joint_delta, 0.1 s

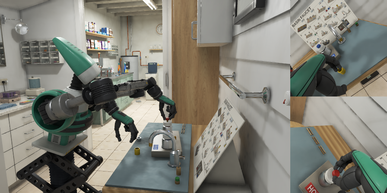R joints 127 15 -99 89 81 -62 55, 572 100 134, 0 3 -100, 90 43 2, 14, tips 15 31 124, 24 60 126, 6 60 125, -10 43 56, -22 42 51. L joints 113 2 -87 112 61 -99 102, 402 -139 85, 3 -1 -100, -100 7 -3, 44, tips 15 -17 124, 24 -76 125, 7 -76 125, -10 -40 66, -21 -39 60. Torso joints 145. Base. Camera 713 -1161 470, -20 96 -17, 98 20 -2

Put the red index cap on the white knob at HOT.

R495502498503494506504486t502512496i499492498m501496499r500500500l501500500 Lt500500500i500500500m500500500l500500500 B500500500
